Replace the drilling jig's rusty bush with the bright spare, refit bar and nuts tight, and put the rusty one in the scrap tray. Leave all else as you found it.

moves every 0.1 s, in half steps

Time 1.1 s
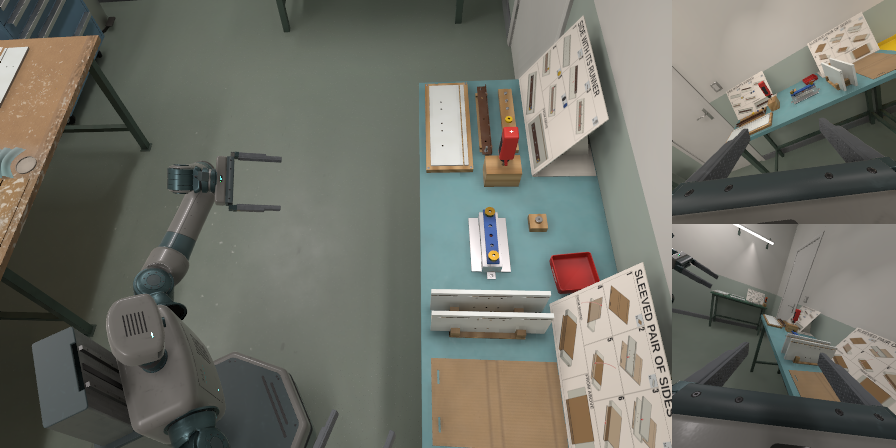C559 R477813302539512591591482464128e451889229 L424803459596529507496534406128e348853501

R498498499 L498498499
R498496499 L498496499
R498490499e500494500 L498490499e500494500
R498484499e499486502 L498484499e500488500
R496474498e499478502 L498474499e500478500
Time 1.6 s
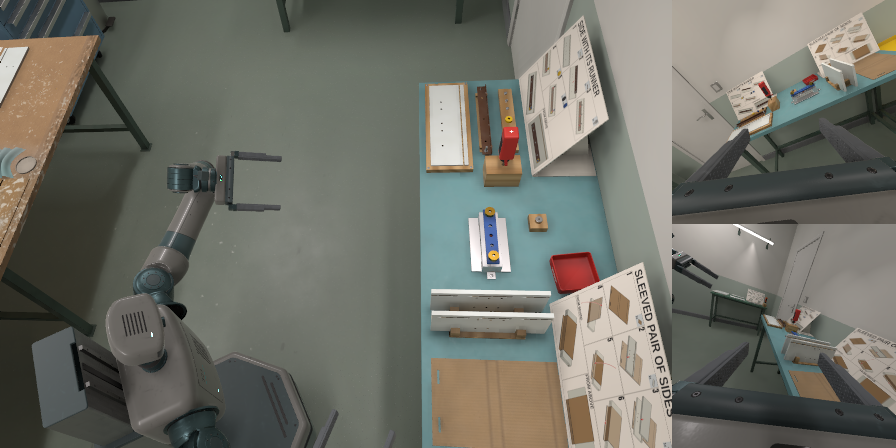C559 R477812302539512591591482464128e451888229 L424802459596529507496534406128e348852501

R496466500e499470502 L496466498e501470498
R497456501e501460503 L496456498e501462498
R498448499e501452503 L497448501e500452500
R498442499e503444499 L497442501e502446501
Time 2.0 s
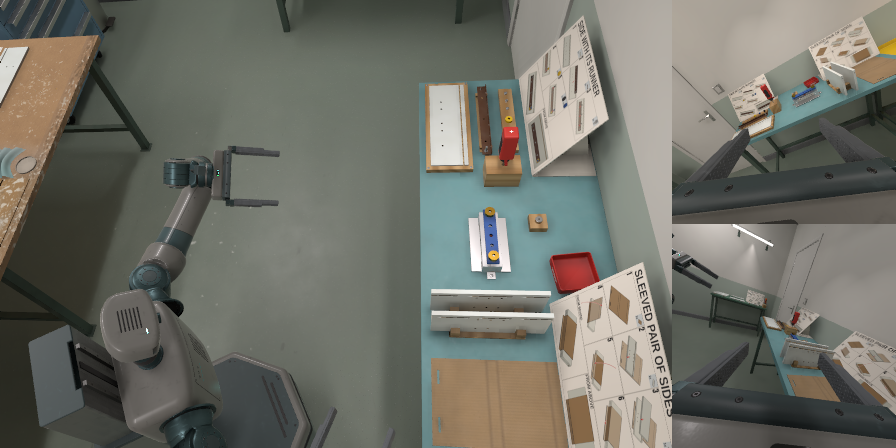C559 R477805302539512591591482464128e451881229 L424795459596529507496534406128e348845501

R498434499e505436493 L497434501e506438500
R498438499e504440495 L498438499e506442500
R498444499e501446498 L498444499e504448500
R498446499e500450500 L498448499e502450501
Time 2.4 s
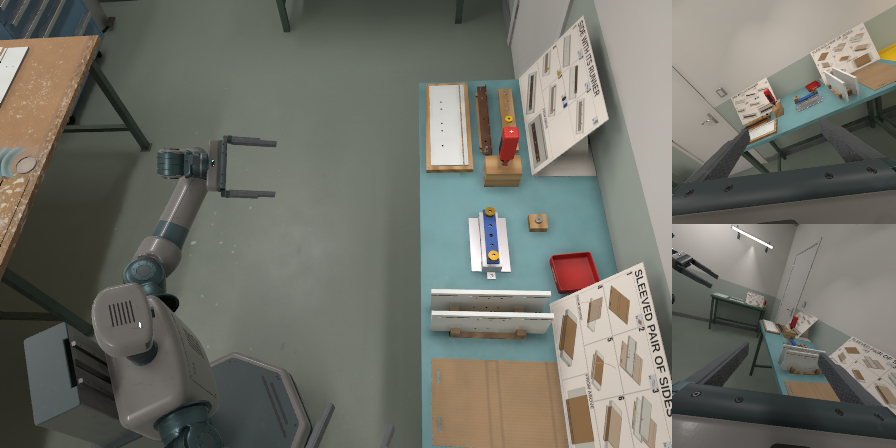C559 R477795302539512591591482464128e452871229 L424785459595529507496534406128e349835501

R497448501e499452502 L498448499e500452500
R498446499e499450502 L496448498e500450500
R496448498e499450502 L496446498e500450500
R498448499e499452502 L496448498e500452500
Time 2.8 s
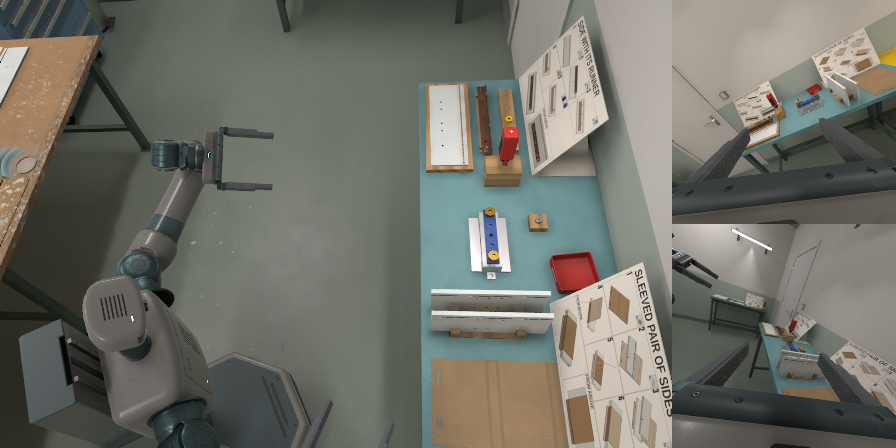C559 R477786302539512591591482464128e452862229 L424776459595529507496534406128e348826501

R498446499e502450501 L498446499e503450499
R498446499e502450501 L498448499e503452499
R498448499e502450501 L498448499e503452499
R496450500e500452500 L498448499e500452500
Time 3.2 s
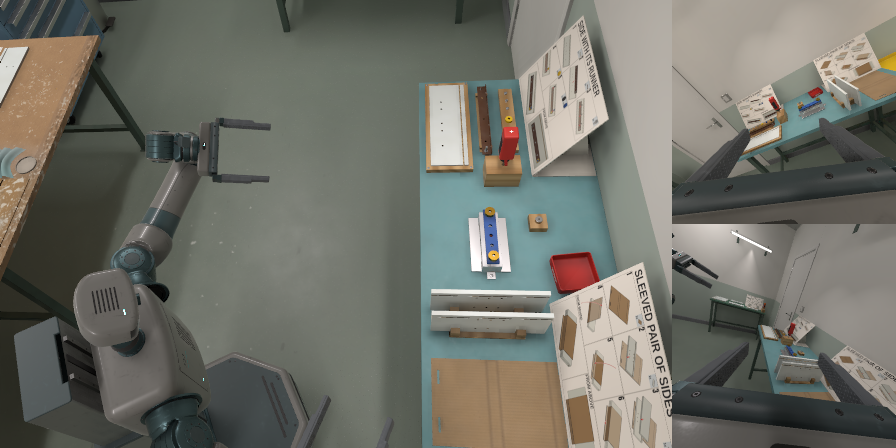C559 R477777302539512591591482464128e452853228 L424767459595529507496534406128e349817501

R496452500e498456504 L498452499e500456500
R496448498e499452502 L497448501e500452500
R498448499e499450502 L496448500e501454498
R498446499e499450502 L496446498e500452500
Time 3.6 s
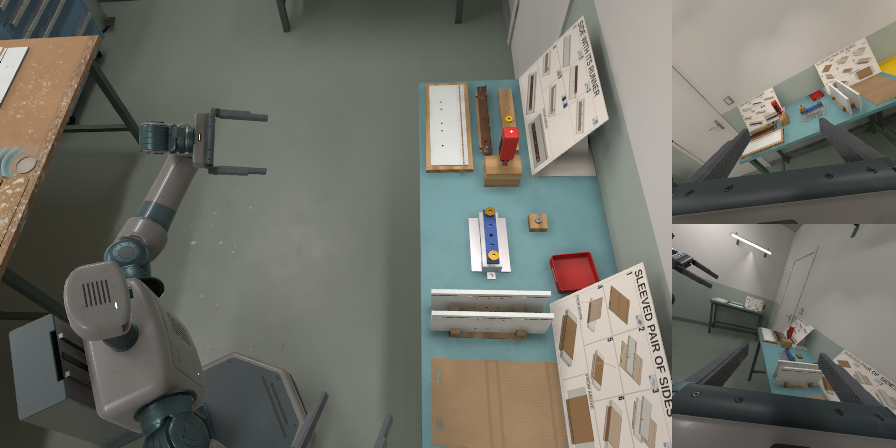C559 R477769302539512591591482464128e452845229 L424759459595529507496534406128e348809501

R498444499e499448502 L496444498e501448498
R498442499e501446503 L498442499e500446500
R498440499e502444501 L498440499e503444499
R497444501e502446501 L498444499e500448500
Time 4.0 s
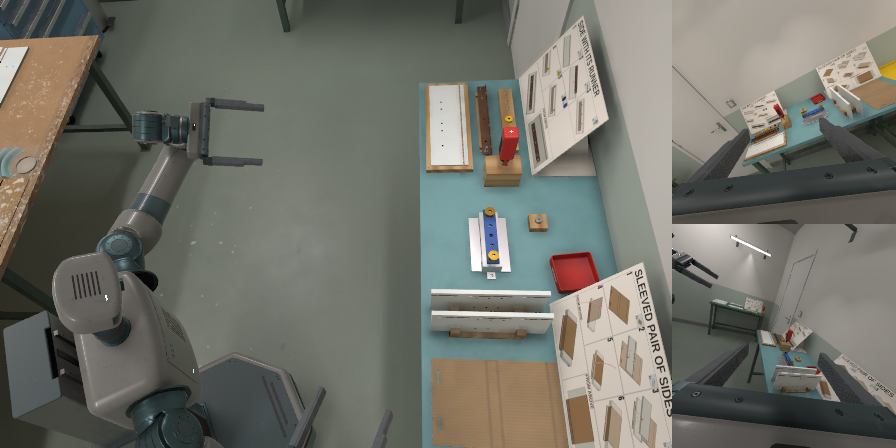C559 R477761302539512592591482464128e452835229 L424751459596529507496534406128e348799501

R497446501e500450500 L498448499e503452499
R496448498e500450500 L498448499e500452500
R496448498e499452502 L496448498e503452499
R496448498e499450502 L496446498e500450500
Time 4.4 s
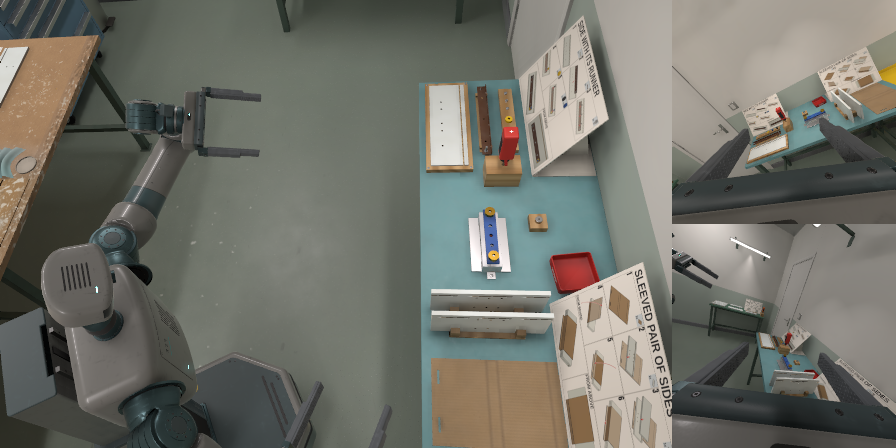C559 R477751302539512591591482464128e452826228 L424741459595529507496534406128e348790501

R498446499e501450503 L496446500e501452498
R498444499e502446501 L497444501e503450499
R498446499e502448501 L497446501e503450499
R497448501e500452500 L498448499e503452499
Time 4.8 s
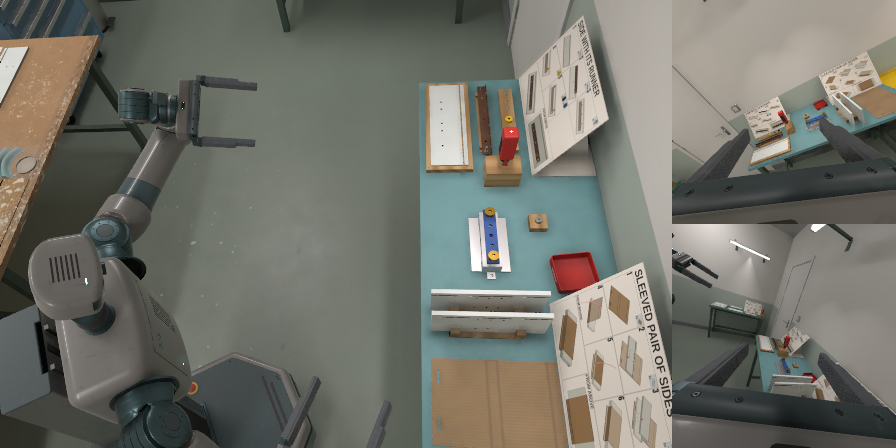C559 R477742302539512591591482464128e452817229 L424731459596529507496534406128e349781501

R496450498e499452502 L496450498e500454500
R496448498e499450502 L496448498e500452500
R496448498e501450503 L496448498e500452500
R497448501e501450503 L498448499e503452499
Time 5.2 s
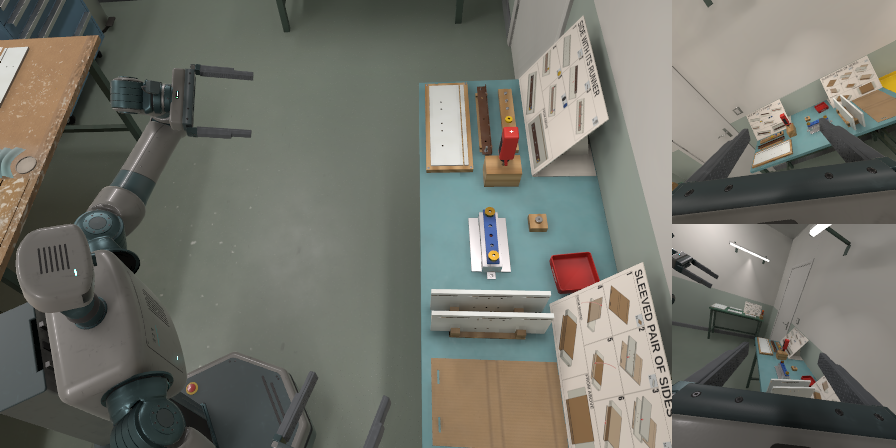C559 R477733302539512591591482464128e452809229 L424723459596529507496534406128e348773501

R497448501e501452503 L498450499e501454498
R498452499e498456506 L498452499e498458499
R496460498e495464507 L496460498e496464498
R496470498e495472507 L496468498e496472498
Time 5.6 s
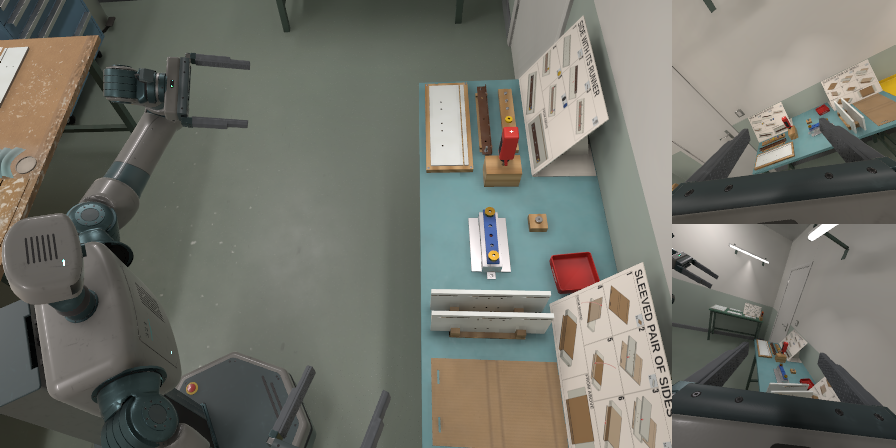C559 R477725302539512591591482464128e451801229 L424715459596529507496534406128e348765501

R496478500e498482504 L496478500
R498486499 L497486501
hold
hold
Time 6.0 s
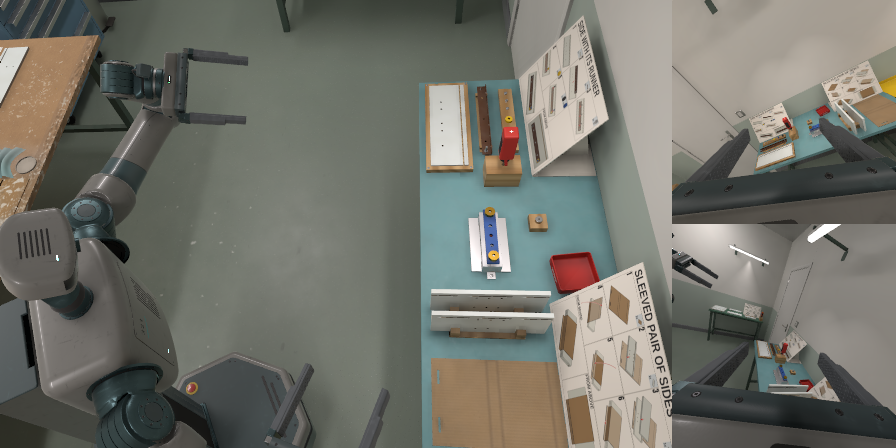C559 R477723302539512591591482464128e451798229 L424713459595529507496534406128e347762501

hold
hold
B501500500
B505502498
B511505495
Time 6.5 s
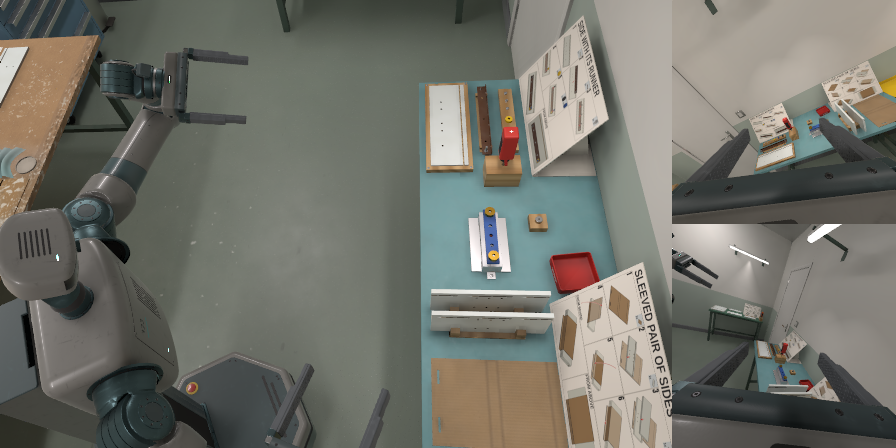C559 R477722302539512591591482463128e451798230 L424712459596529507496534406128e348762502

B519508492
B526511490
B533514487
B538517485
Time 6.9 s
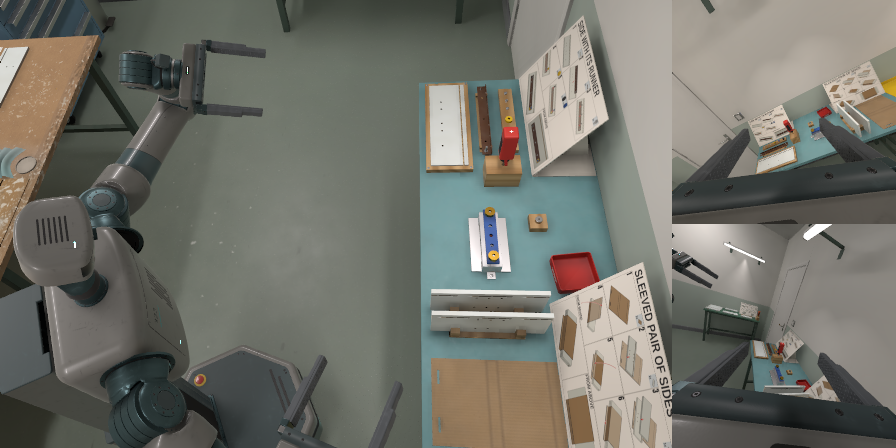C559 R484723306541512590590482461128e456798235 L435712465596529504493534406128e360762509

B544519482
B549520480
B554522478
B558524477
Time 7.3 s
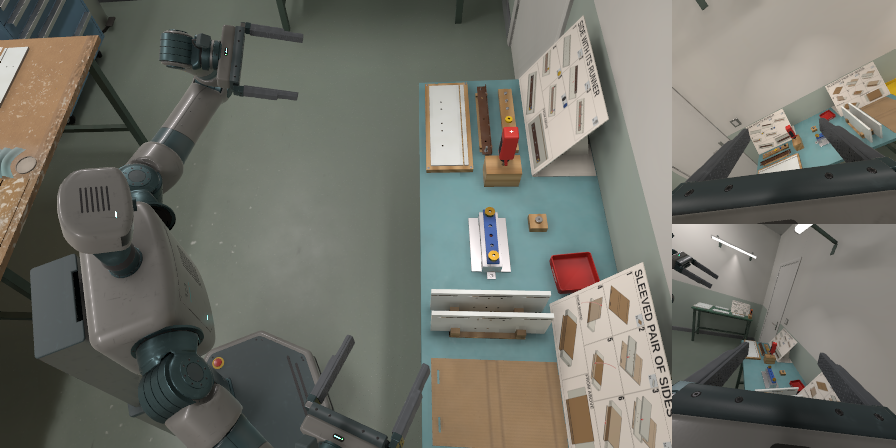C559 R496722313546512588588482456128e464798243 L456712474596529499488534407128e384762523

B562526476
B564526474
B565527474
B566527473
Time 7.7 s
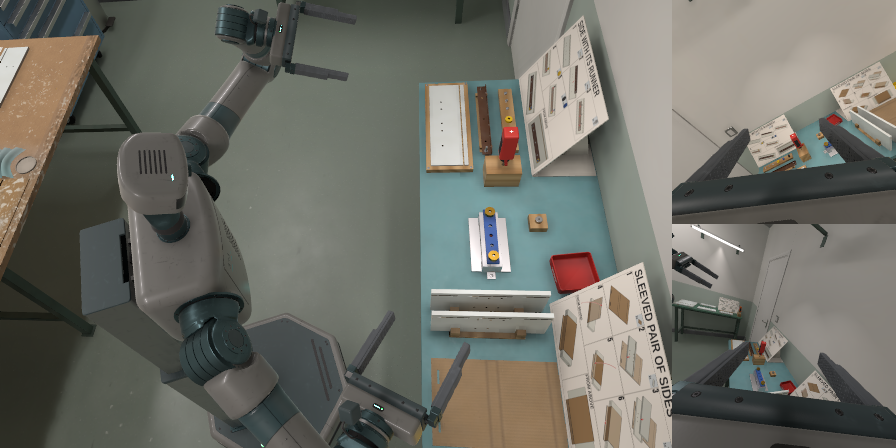C559 R514723322552512584585482450128e477798255 L486713486595529492481534408128e417762539

L495496497 B567527473
R496498499 B566527473
B564526474
B562525475
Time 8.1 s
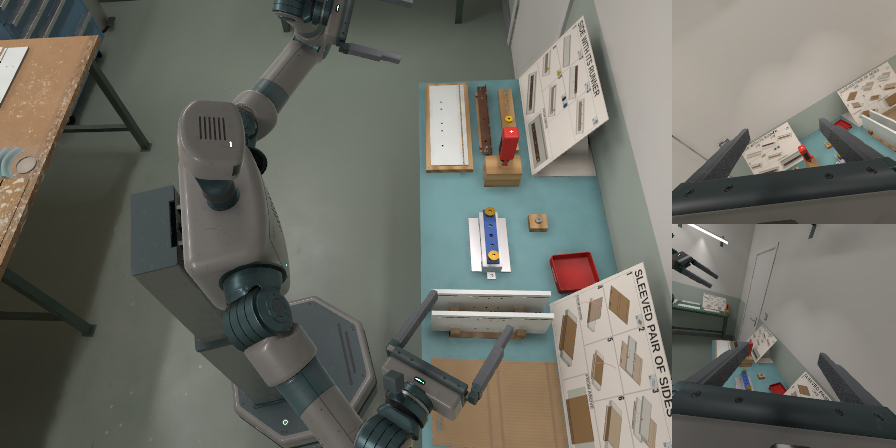C559 R533723330559512580581482443128e490798265 L517713495594529484474534410128e453762554

B560524477
B556523478
B551521479
B546519481
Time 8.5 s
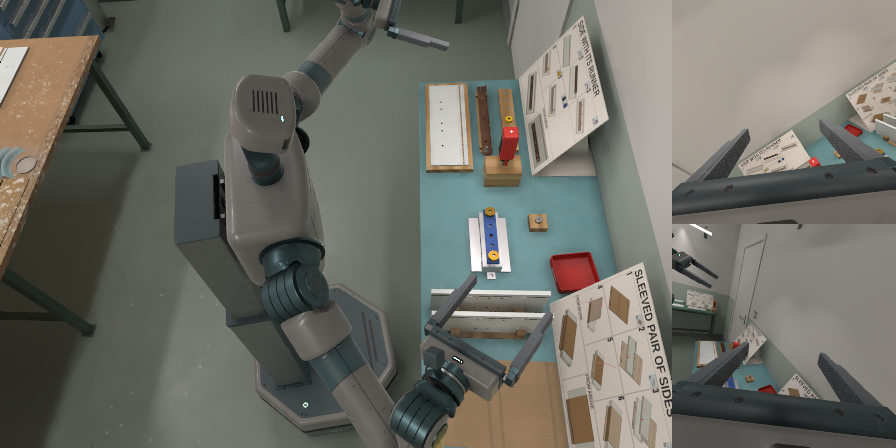C559 R550723336564512576577482438128e503798274 L545713502593529478469534411128e484762564

B540518484
B534515486
B528512489
B522509491
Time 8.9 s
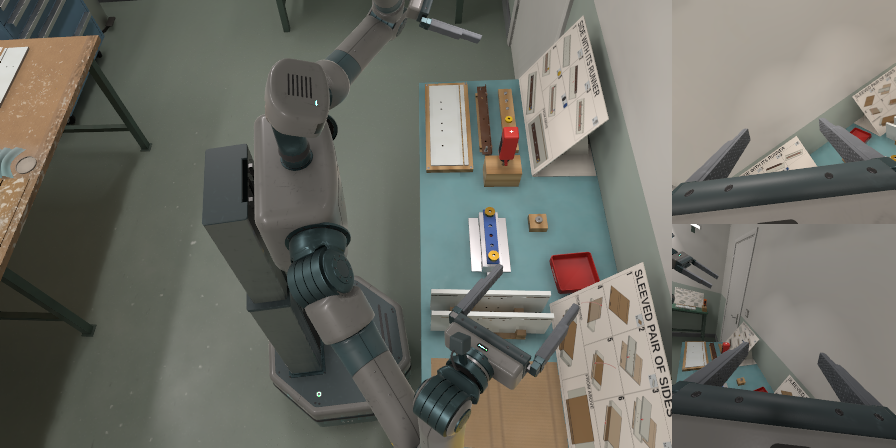C559 R560722339567512573574482435128e511798279 L562713505592529474465534413128e504762569

B514506494
B507503497
hold
hold
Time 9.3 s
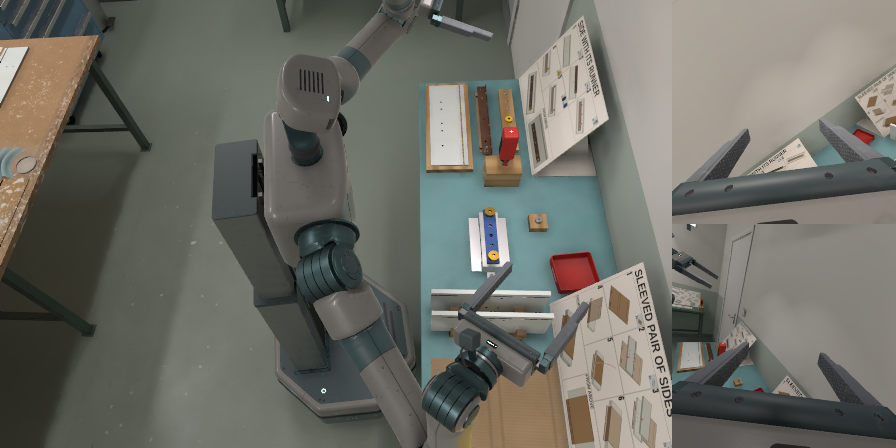C559 R563722339568512573573482434128e513798280 L566712505592529473464534413128e509762571

hold
hold
hold
hold
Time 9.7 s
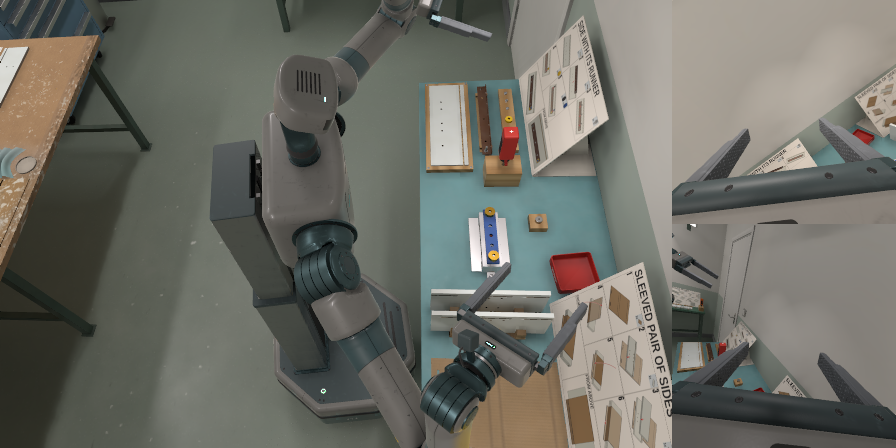C559 R563723339568512573573482434128e513798280 L566712505592529473464534413128e509762571

hold
hold
R496498500 L496498500 E501504
E503524
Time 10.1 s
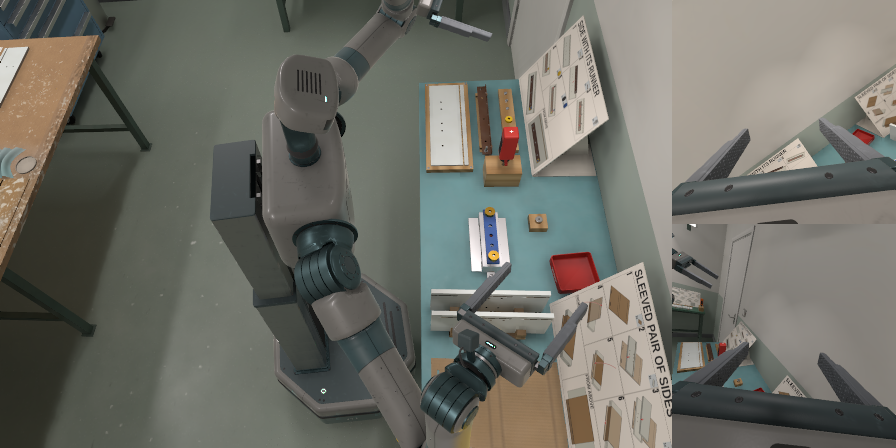C559 R563722339568512573573482434128e513798280 L566712505592529473464534413128e509762571

E507555
E512589
E515612
E516617
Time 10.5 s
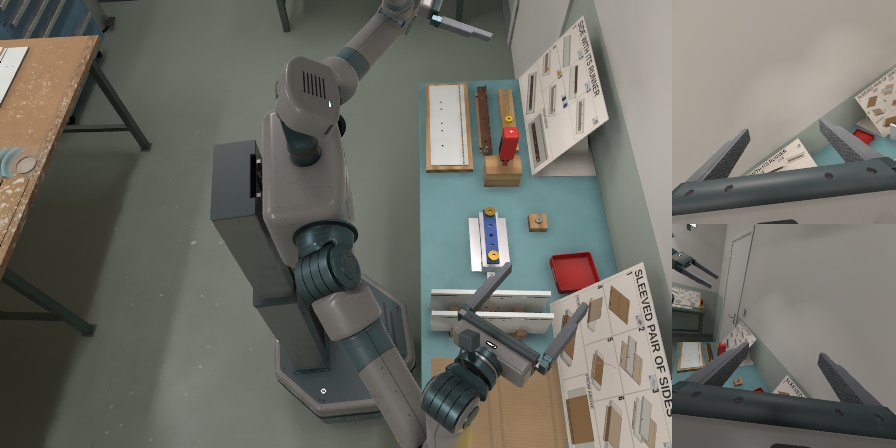C559 R563723339568512573573482434128e513798280 L567712505592529473464534413128e509762571

E514601
E510569
hold
hold
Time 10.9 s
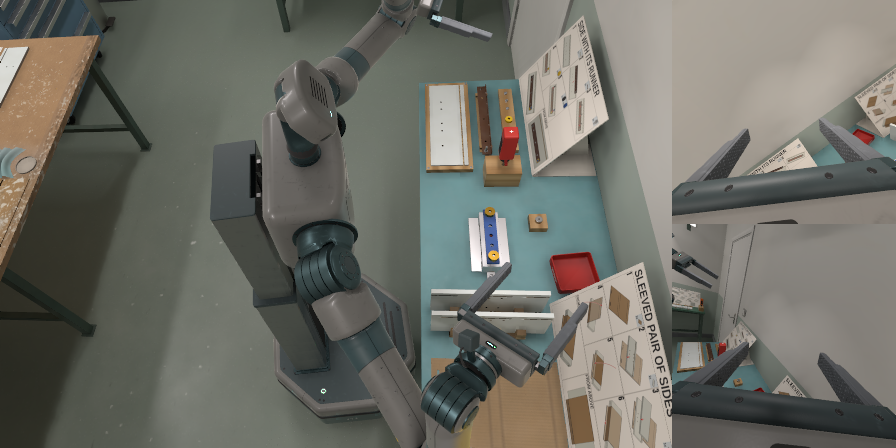C559 R563722339568512573573482434128e513798280 L566712505592529473464534413128e509762571

hold
hold
hold
hold
L500520484527510506460e482474516
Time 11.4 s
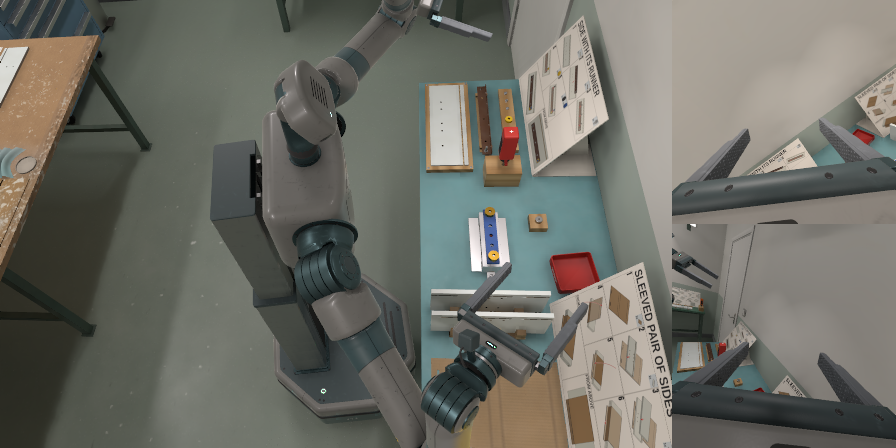C559 R563722339568512573573482434128e513798280 L566712505592529473464535413128e509762571

L503546466555518510460e470444524
L508580443575528514460e484436516
L510604427578534517460e510452501
L513620417578540517460e537466479
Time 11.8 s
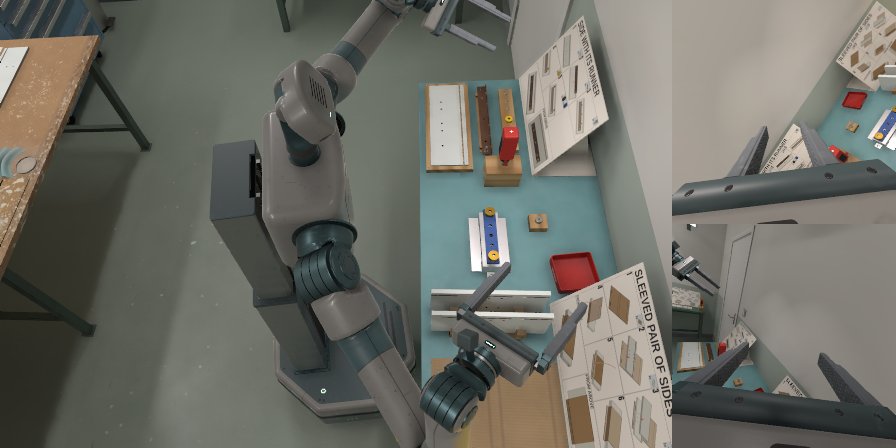C559 R563722339568512573573482434128e513798280 L568726495585547476448562441048e507753573

L514628415576544519486e555482469
L511632419574548518500e555486467
L508634424570550520500e563496456
L506634428568554519500e558498458
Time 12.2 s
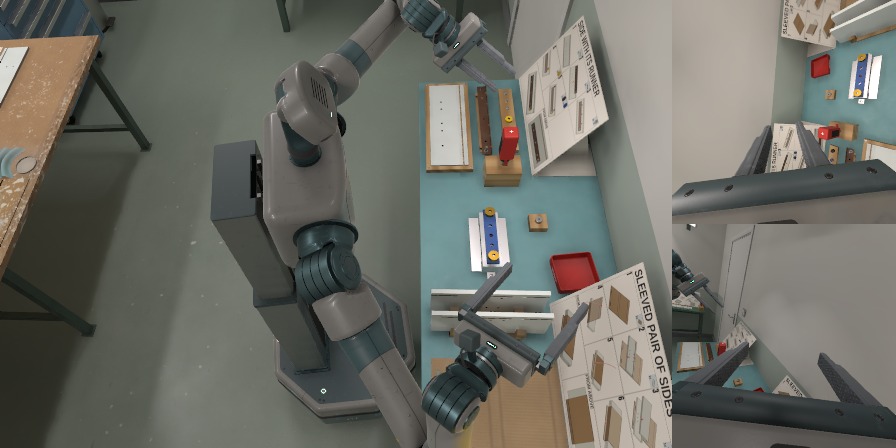C559 R563723339568512573573482434128e513798280 L571749481572566479431571488045e516750568

L504636430564556521500e559500454
L505636434561560523500e559512452
L505638438557562524500e560528448
L502642442555566524500e559542441
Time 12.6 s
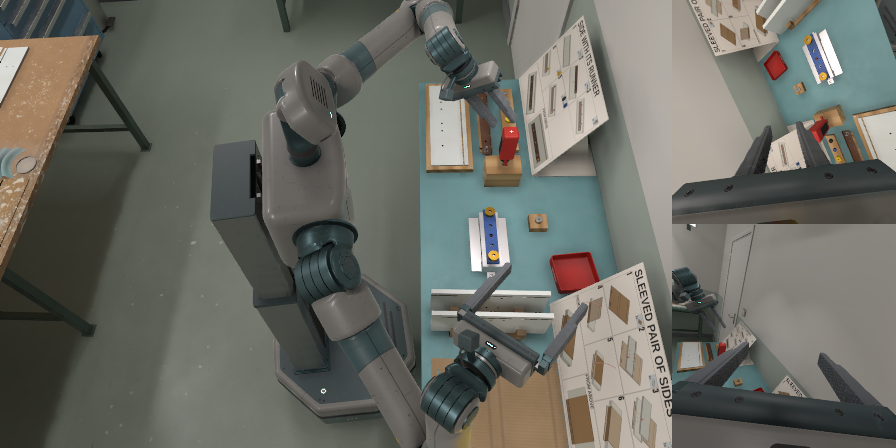C559 R563723339568512573573482434128e513798280 L573773470555582484427557538045e527752559

L501642446551568523500
L499642449547570525500
L498642453543572526500
L498642457539574528500
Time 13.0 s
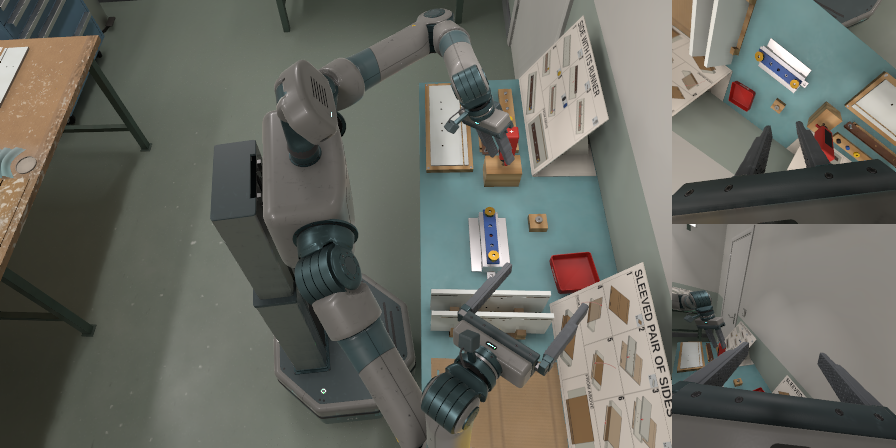C559 R563723339568512573573482434128e513798280 L573798461536593489445530578045e536760549

L497644461534576529500
L497644465530576530500
L496642467526578532500
L494634471522578531500
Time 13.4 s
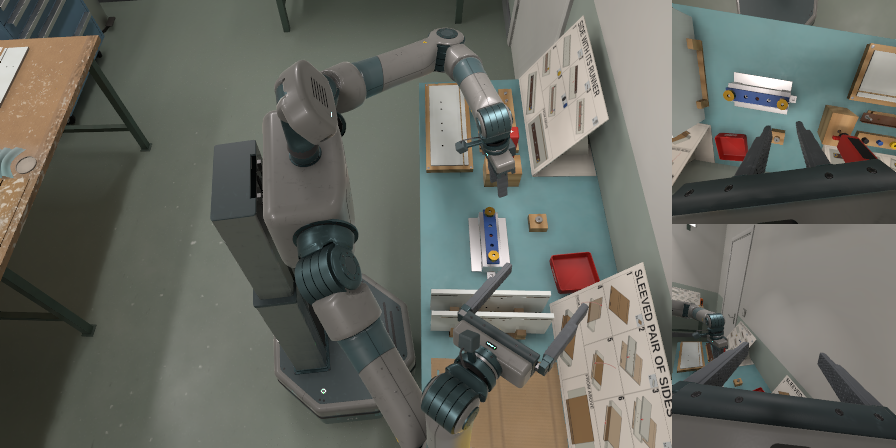C559 R563723339568512573573482434128e513798280 L573820455517598495477509597045e541769540

L493622477516576530500
L494596487511556522500
L495568495504532513500
L496536501501512504500
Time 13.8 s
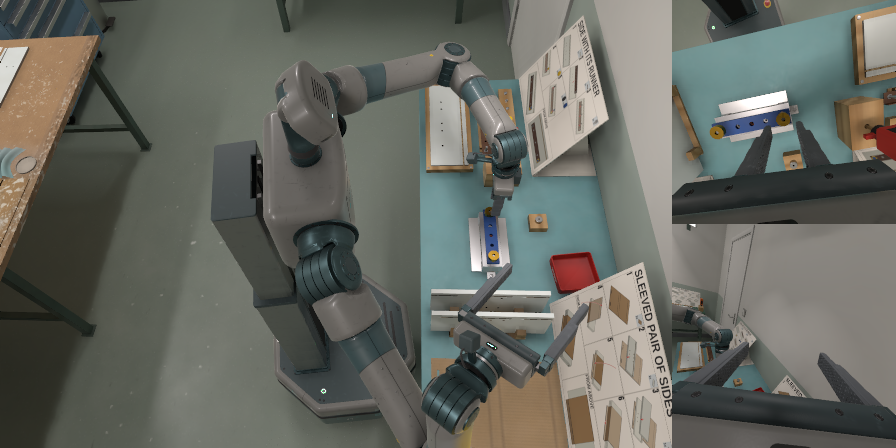C559 R563723338568512573573483434128e513798280 L573839452500600500513500599045e544776532

hold
hold
hold
hold
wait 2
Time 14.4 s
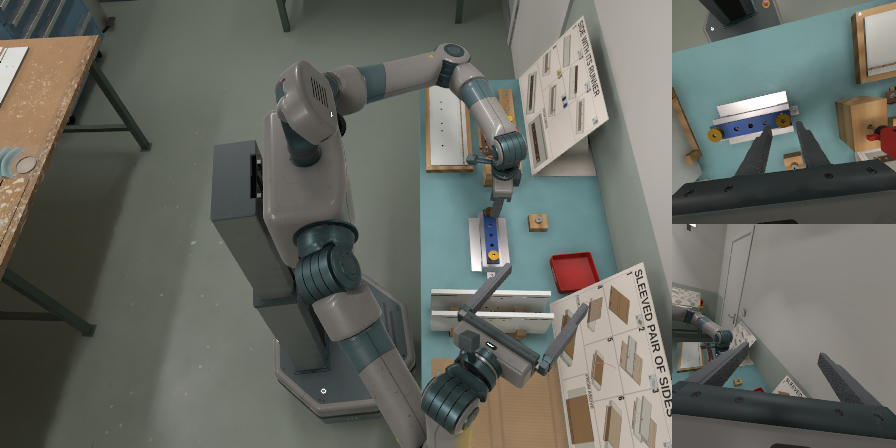C559 R563723339568512573573482434128e513798280 L573840452500600500514500599045e543777532

L498496502
L496496501
hold
hold
hold
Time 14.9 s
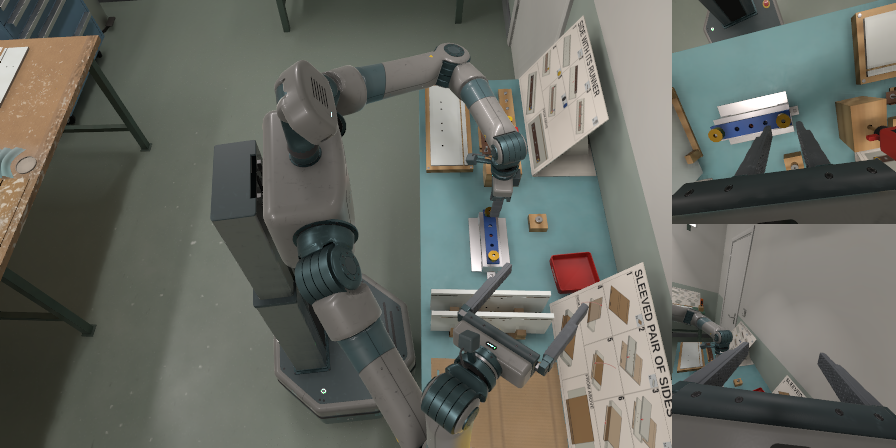C559 R563723339568512573573482434128e513798280 L573840452500600500514500599045e543776532

L489502505500546500500
L483510506500592500500
L483526506500628500500
L487538504500630500500
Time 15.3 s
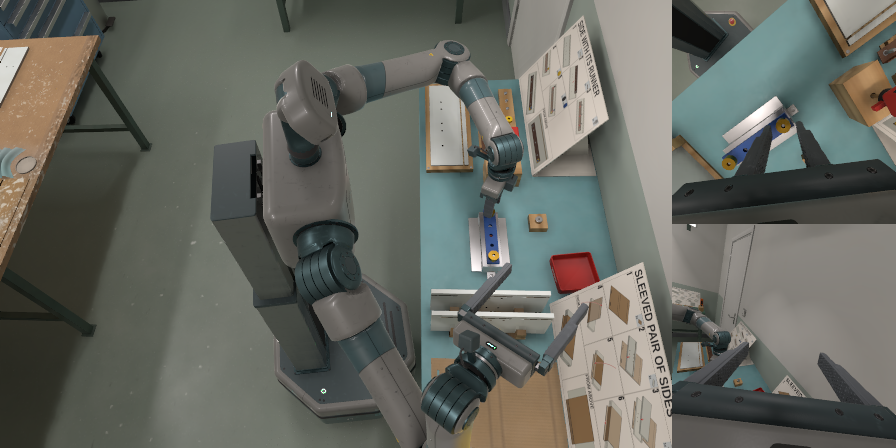C559 R563723339568512573573482434128e513798280 L571842452500600500561500579045e543775533

L494538503500592500500
L498530502500548500500
L498518502
L498512502500496498460
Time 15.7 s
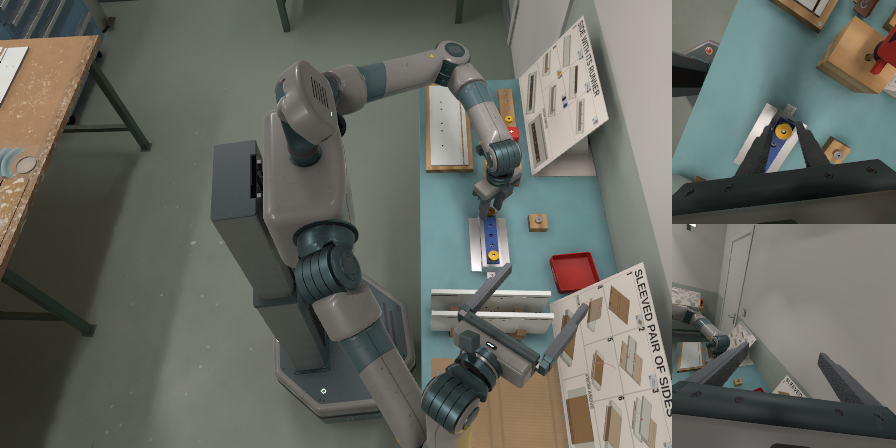C559 R563723339568512573573482434128e513798280 L570848452500600500582500557044e543776533

L498506502500454498460
L498502502500408500470
L498502502500374500500
L498500502500360500500
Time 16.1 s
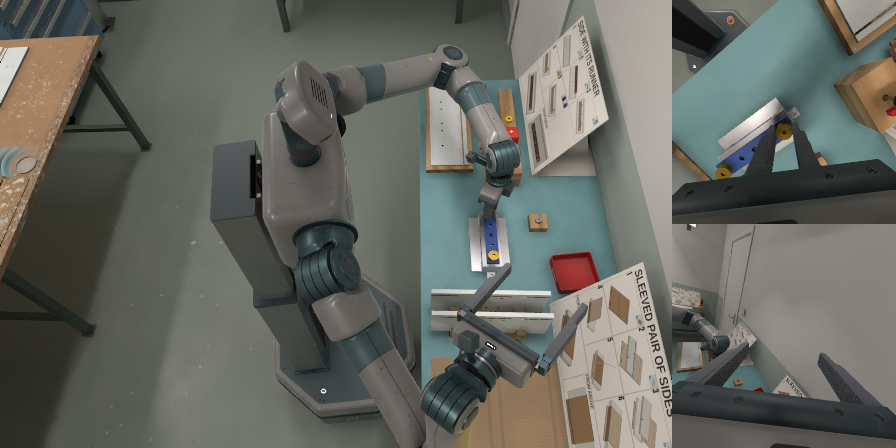C559 R563723339568512573573482434128e513798280 L570848452500600500544500590028e542779533

L498500502500358500500
L500500502500356498500
L500500502500356498500
L499500504500356498500
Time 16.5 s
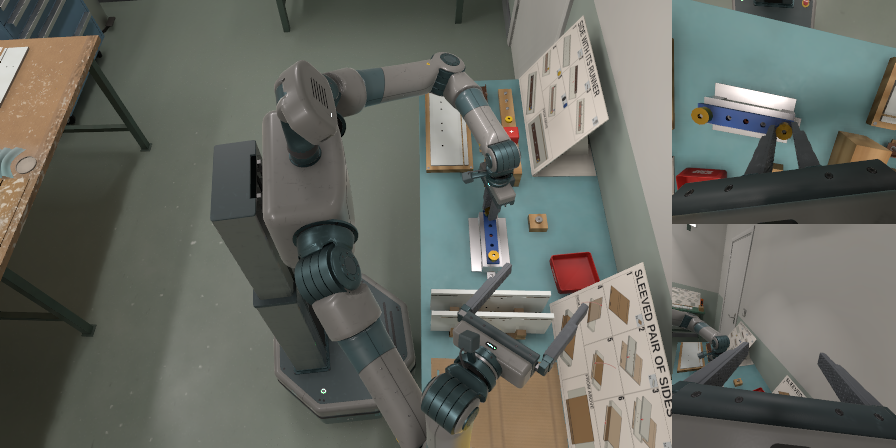C559 R563723339568512573573482434128e513798280 L570848452500600500462500593028e540784532

L499500504500356500500
L497500504500356500500e484548488
L497500504500356500500
L497500504500358500500
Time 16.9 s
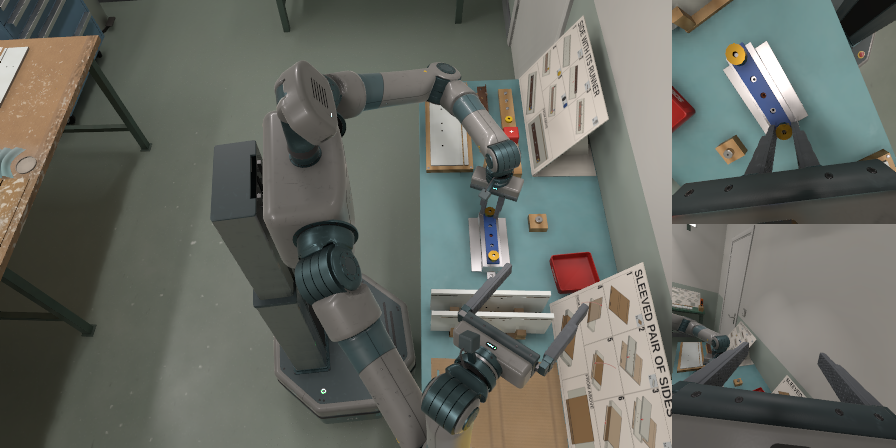C559 R563723339568512573573483434128e513798280 L570848452500600500406500534028e538791530

L497500504500358500500
L497500504500358500500
L497500504500356500500
L497500504500356500500
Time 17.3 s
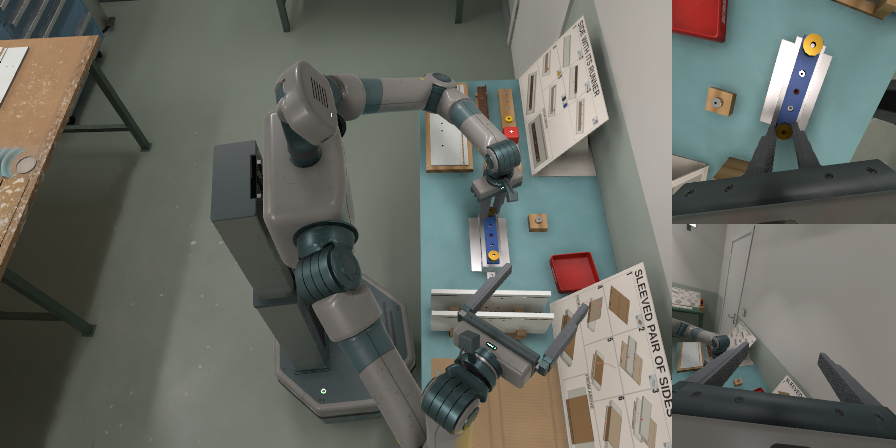C559 R563723338568512573573482434128e513798280 L570848452500600499412500453028e535798528

L497500504500356500500e480552473
L497500504500358500500
L497500504500358500500
L497500504500358500500
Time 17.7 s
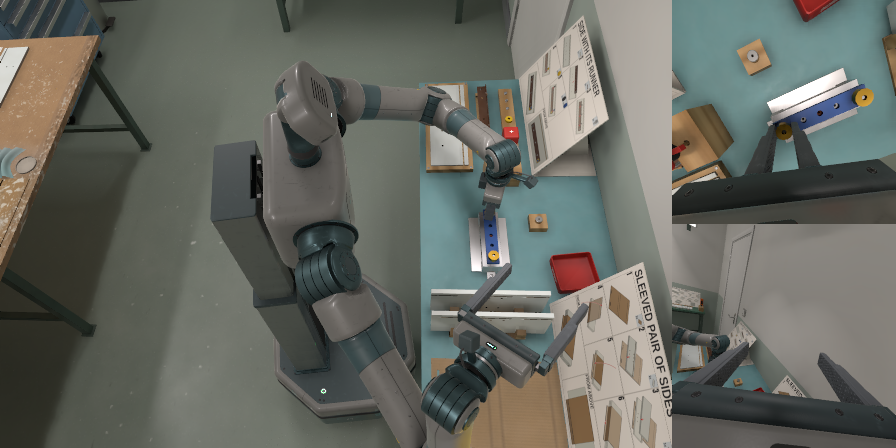C559 R563723339568512573573482434128e513798280 L570848452500600500476500403028e532807524

L497500504500358500500e482540469
L496500501500358500500e491524481
L496500501500358500500e497510490
L496500501500358500500e501502496
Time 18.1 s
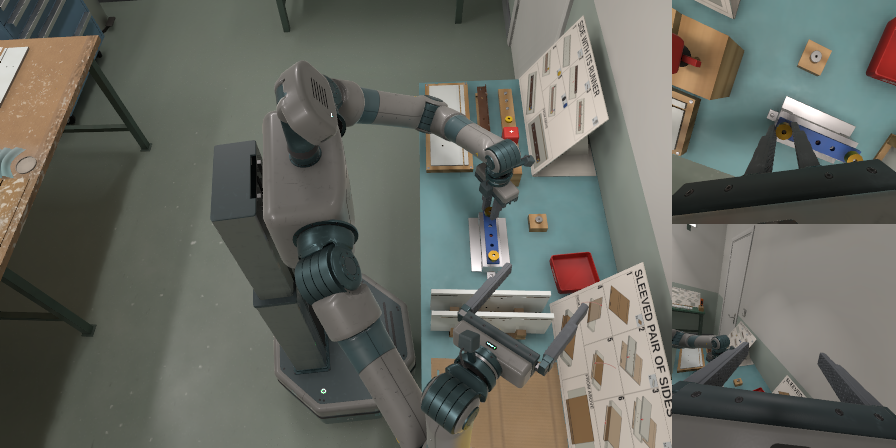C559 R563723339568512573573482434128e513798280 L570848452501600500556500417028e529812520

L496500501500358500500e500500498
L498500502500358500500e500500498
L498500502500358500500e500500498
L498500502500366500500e502500498
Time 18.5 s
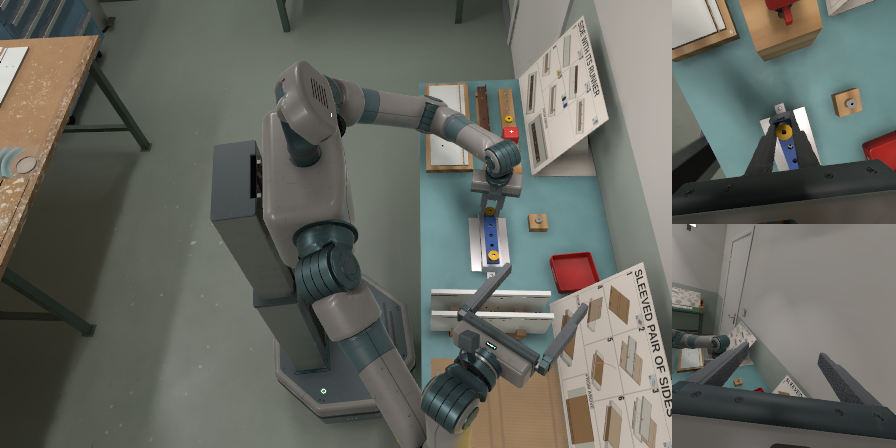C559 R563723339568512573573482434128e513798280 L570848452500600500599500487028e529812520

L498500502500406500500
L498500502500450500500
hold
hold
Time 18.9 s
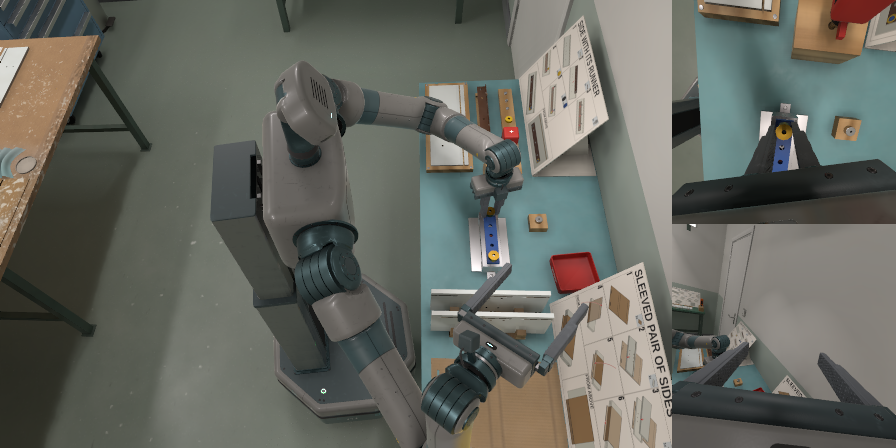C559 R563723339568512573573482434128e513798280 L570848452500600500598500519028e529812520

hold
L498500500500548500513e527440538
L498500500500594500500e552382566
L499500504500630500500e563352573
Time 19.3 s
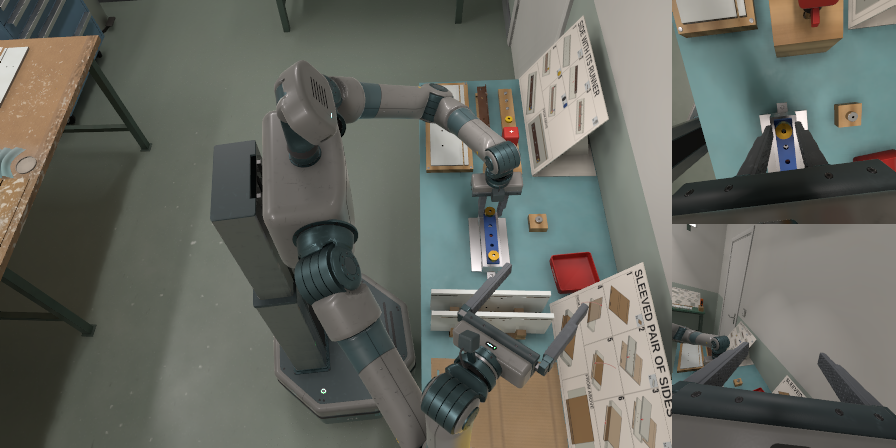C559 R563723339568512573573482434128e513798280 L570848452501600501599499487041e533805524

L497498506498640502500
L497498506498642502500
L496496501498644502500e518446517
L498496502500642502500
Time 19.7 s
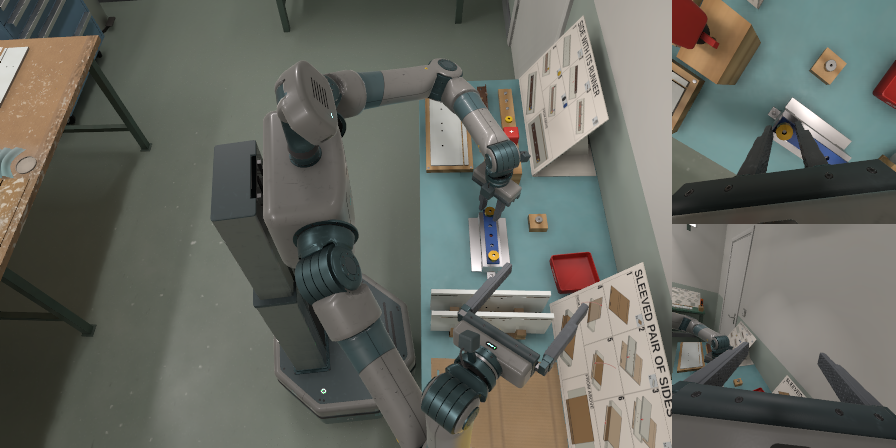C559 R563722339568512573573482434128e513798280 L570848452500600500557500418041e539789531

L498496502500642500500
L498498502500640500500
L498498502498640500500
L498498502498640502500
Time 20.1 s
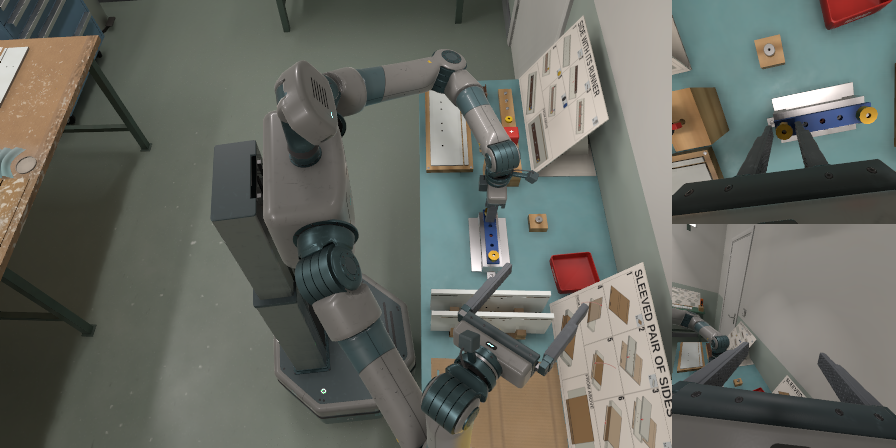C559 R563723339568512573573482434128e513798280 L570848452500600500477500403041e541782532

L498498502500642502500
L498498502500642500500
L498498502500642500500
L498498502498640500500
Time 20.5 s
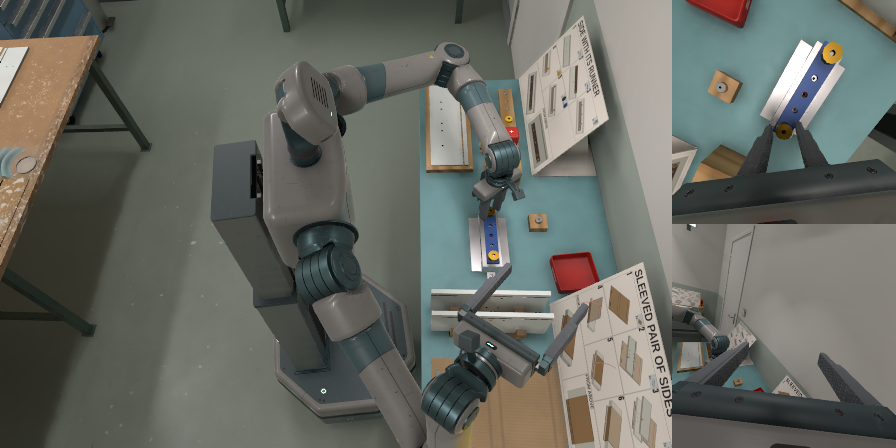C559 R563723339568512573573482434128e513798280 L570848452500600500412500452041e543777533

L498498502500640500500e510466501
L498498502500642500500
L498498502500642500500
L498498502500642500500
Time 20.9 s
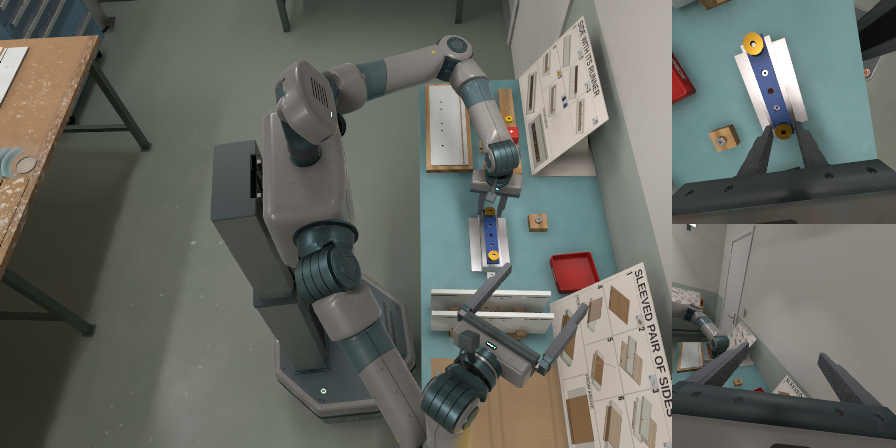C559 R563723339568512573573482434128e513798280 L570848452500600500406500533041e545771533

L500498502500640502500
L498498502500640500500
L498498502500640500500
L498498502500642500500
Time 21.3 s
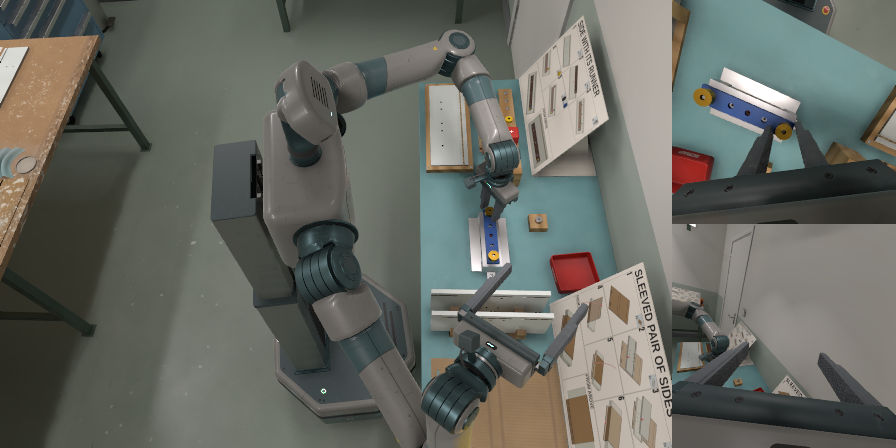C559 R563723339568512573573482434128e513798280 L570848452500600500461500592041e546767533

L498498502500642500500e508470497
L498498502500642500500
L498498502500640500500
L498498502500640500500
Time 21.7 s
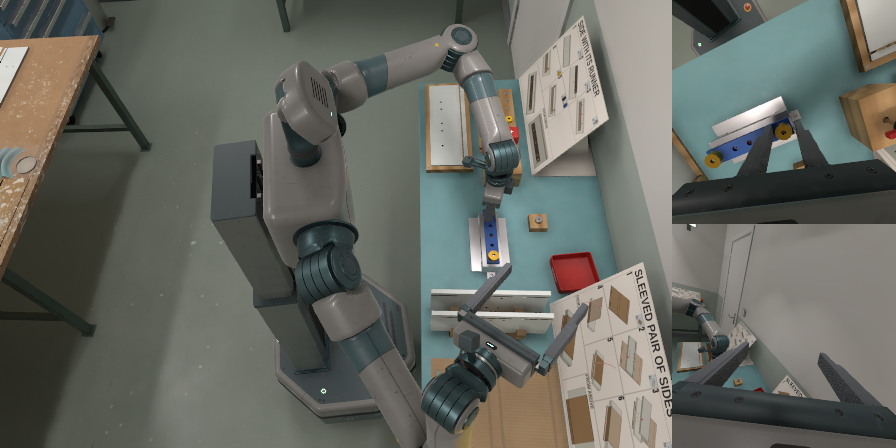C559 R563723339568512573573482434128e513798280 L570848452500600500542500591041e547762533

L498498502500626500460
L498498502500550500500
L500498502500460500500
L498498502500390500500
